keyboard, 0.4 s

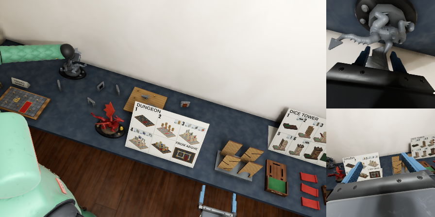R 346 966 309, 25 7 97, 97 -4 -24, 110. L -437 1276 1265, -4 84 54, -99 -11 10, 58. Base. Camera 2187, 11 81 58, 99 -13 0

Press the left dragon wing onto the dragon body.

L> d4 r33 s14 q3 l1
